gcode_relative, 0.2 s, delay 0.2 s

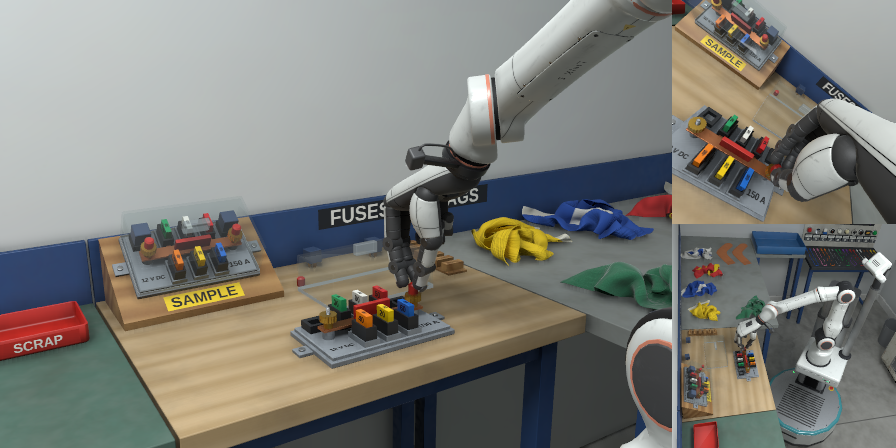R 317 -416 80, 1 0 -100, 60 -80 0, 4, tips 21 54 176, 34 79 179, 8 80 178, -14 58 92, -30 56 83. Base. Camera 310 536 415, 13 -96 -26, -99 -12 -2

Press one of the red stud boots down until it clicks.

G91 G1 X0.0 Y-0.3 Z-5.9 A0.0 B0.0 C0.0 S16.9
M100 (index) -1.3 -0.7 -0.7
